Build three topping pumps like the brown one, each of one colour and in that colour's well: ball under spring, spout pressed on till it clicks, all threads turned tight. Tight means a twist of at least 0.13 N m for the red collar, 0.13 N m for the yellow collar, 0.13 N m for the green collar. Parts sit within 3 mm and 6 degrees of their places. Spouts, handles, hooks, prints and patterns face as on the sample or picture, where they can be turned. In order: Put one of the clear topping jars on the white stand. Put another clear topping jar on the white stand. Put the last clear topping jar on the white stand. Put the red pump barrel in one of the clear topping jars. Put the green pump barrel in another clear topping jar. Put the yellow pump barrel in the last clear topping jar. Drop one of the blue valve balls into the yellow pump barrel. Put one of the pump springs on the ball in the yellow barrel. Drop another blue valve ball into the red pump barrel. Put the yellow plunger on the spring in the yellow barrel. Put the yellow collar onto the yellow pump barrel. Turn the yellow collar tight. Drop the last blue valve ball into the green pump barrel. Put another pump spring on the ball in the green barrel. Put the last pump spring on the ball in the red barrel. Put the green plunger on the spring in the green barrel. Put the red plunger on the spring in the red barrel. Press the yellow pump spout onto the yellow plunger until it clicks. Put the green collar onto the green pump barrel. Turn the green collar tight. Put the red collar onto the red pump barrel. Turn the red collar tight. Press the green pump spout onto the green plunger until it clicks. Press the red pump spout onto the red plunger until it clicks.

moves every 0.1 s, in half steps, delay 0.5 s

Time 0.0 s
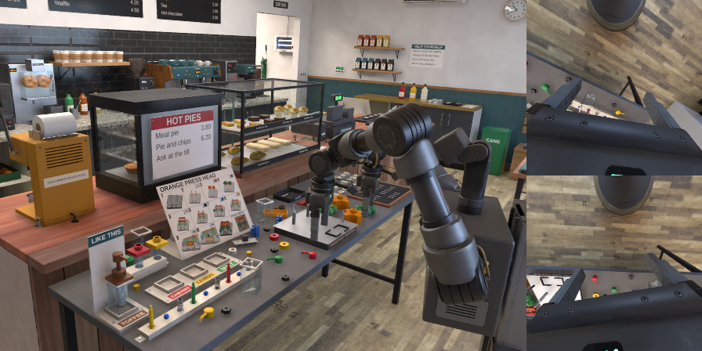C517 R595637602500600500463500407110e626568657 L547636551500600500464500407110e580545492

hold
R500500500500506500500e505494498 L500500500500494500500
R500500500500514500500e514486494 L500500500500484500500e481506493
R500500500500530500500e528474489 L500500500500466500500e463516484
R501500498500548500500e538464483 L500500500500446500500e447524480
R501498498500564500500e533468483 L499500497500430500500e450524484
R500498500500574500500 L501500498500418500500
R500500500500568500500 L500500500500416500500
R499500502500556500500 L501500503500420500500
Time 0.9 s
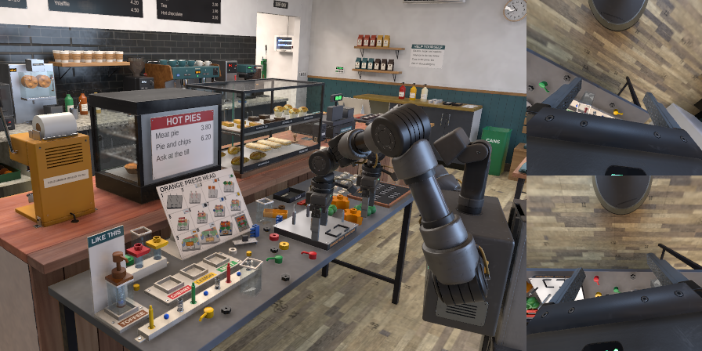C517 R595637603500600500458500409110e627567657 L547636551500600500470500405110e579545492

R500500500500538500500e505496498 L499500502500436500500
R500500500500526500500 L500500500500452500500
R501500498500516500500 L501498498500468500500
R501498498500510500500 L503498499500480500500
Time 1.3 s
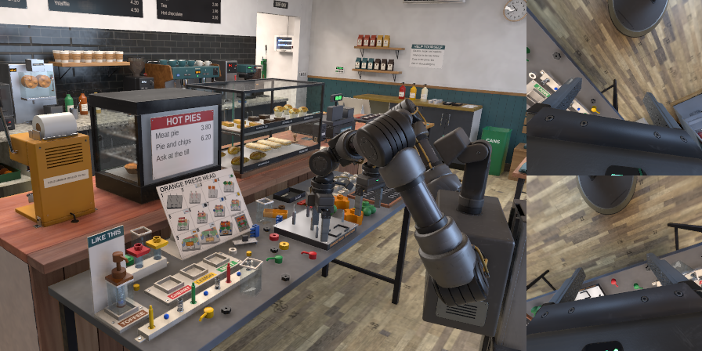C517 R595637602500600500424500435110e632562654 L547636551500600500517500402110e570550489

R500500500500506500500 L500500500500488500500
R501500503500504500500 L500502500500492500500
hold
L500500500500498500500
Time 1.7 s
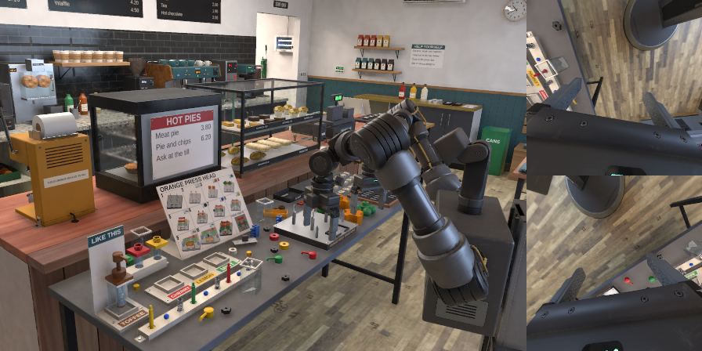C517 R595637602500600500410500456110e633561654 L547636551500600500555500416110e567551488

hold
hold
hold
hold
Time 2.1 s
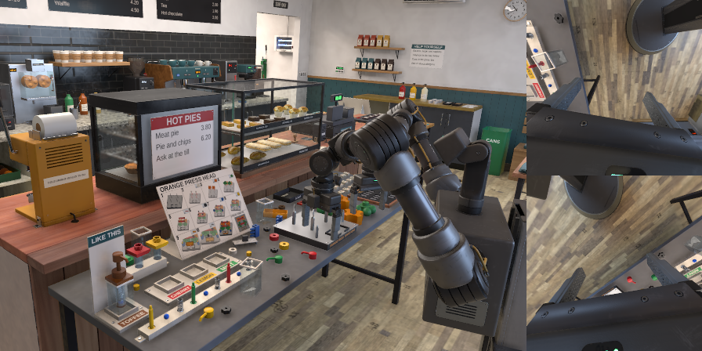C517 R595637603500600500409500460110e633562654 L547636551500600500562500422110e567552488

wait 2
R501494498e500494500 L501494498e503492499
R501484498e500486500 L501484498e503484499
R500472500e500474500 L500472500e500472500
R500464500e499464502 L500464500e497462501
R500454500e500454500 L500454500e500454500
R500446500e503450499 L501446498e504450500
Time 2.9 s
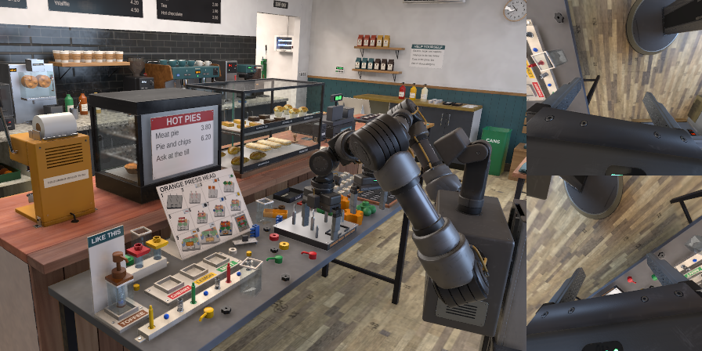C517 R595637603500600500409500460110e633562654 L547636551500600500562500422110e567552488

R500442500e505448498 L500442500e505448498
R501444498e503450499 L500444500e504450500
R501450498e501452498 L500448500e502452501
R500456500e500454500 L500456500e500454500
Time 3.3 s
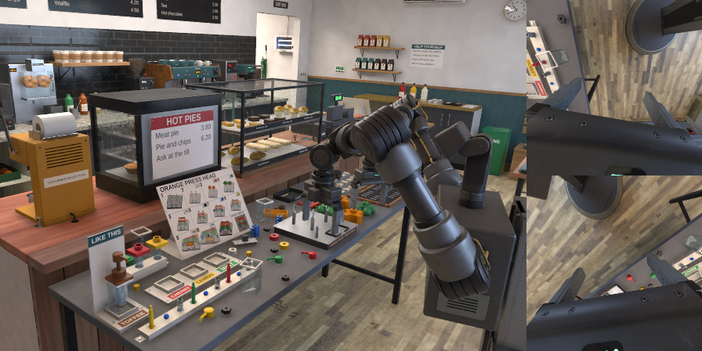C517 R595631603500600500409500460110e633557654 L547630551500600500562500422110e567547488

R500458500e500456500 L500458500e498456499
R500456500e499456502 L500458500e498456499
R500452500e500454500 L500452500e500454500
R500456500e499456502 L500454500e500454500
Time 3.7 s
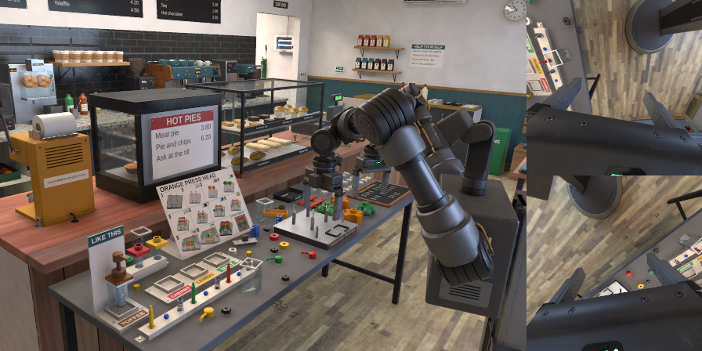C517 R595620602500600500409500460110e634547654 L547619551500600500562500422110e568537488

R500454500e500454500 L500452500e500454500
R500456500e500454500 L500454500e500454500
R500452500e500452500 L500454500e500454500
R501452498e500454500 L500454500e500454500
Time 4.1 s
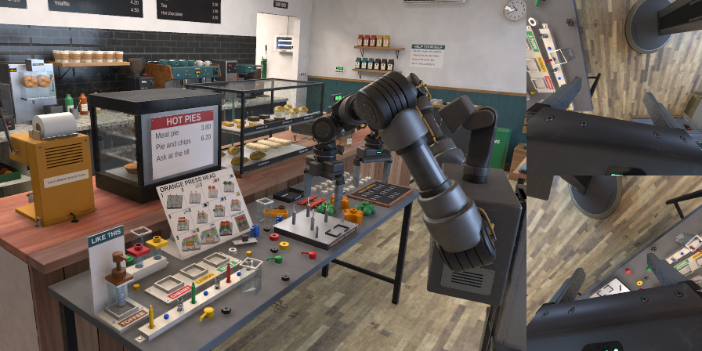C517 R595612603500600500409500460110e634538654 L547610551500600500562500422110e568529488

R501456498e499456502 L501456498e500454500
R500456500e499456502 L501456498e500454500
R500454500e500454500 L500452500e500454500
R500454500e502454501 L500454500e500454500
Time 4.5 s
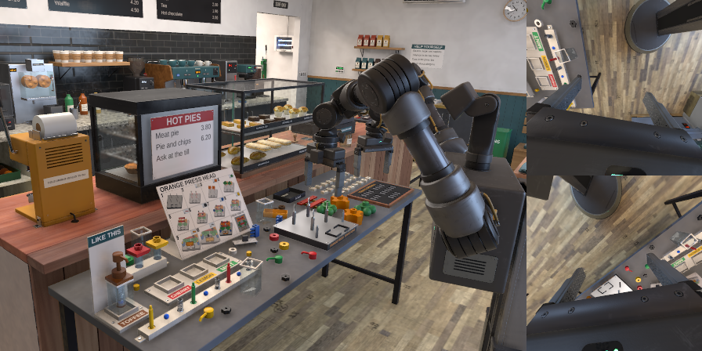C517 R595603603500600500409500460110e634530654 L547601551500600500562500422110e568520488

R500456500e500454500 L502454501e500456500
R500456500e499456502 L500458500e497456501
R500456500e499456502 L500456500e497456501
R500456500e499454502 L500456500e498454499
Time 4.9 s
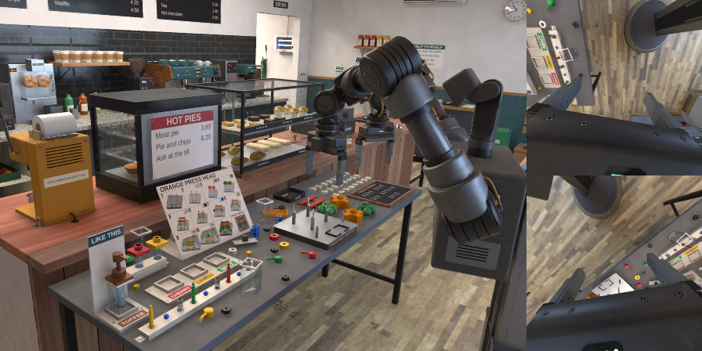C517 R595594603500600500409500460110e633521654 L547593551500600500562500422110e568511488

R500462500e496456503 L500460500e496454500
R501470498e496462503 L500470500e495462502
R500482500e496476503 L501482498e496476500
R500490500500502500500
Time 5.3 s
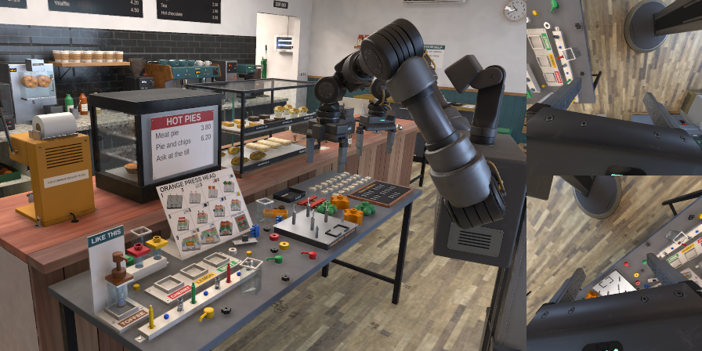C517 R595585603500600500409500460110e633512654 L547584551500600500562500422110e568502488

L500498500
R500498500
hold
hold
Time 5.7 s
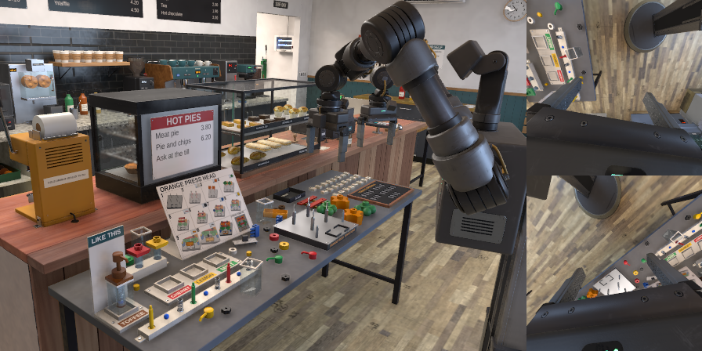C517 R595579602500600500409500459110e633504654 L547577551500600500562500422110e567494488

hold
B503500501
B512500505
B523500509
B534500514
